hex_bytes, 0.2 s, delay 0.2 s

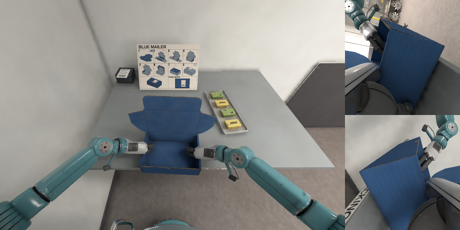R 118 620 314, -10 85 52, -99 -16 6, 69, tips 15 5 124, 21 89 126, 4 89 126. L -137 617 337, 9 85 52, -100 7 5, 6, tips 16 -46 122, 21 -66 125, 4 -67 124. Base. Head 0 48. Camera 644, 0 75 67, 100 0 0

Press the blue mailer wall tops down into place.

8058037FA8008008004908008008008008008008008008008008008007F6802808FFF800800800800800800800800800800800800800800
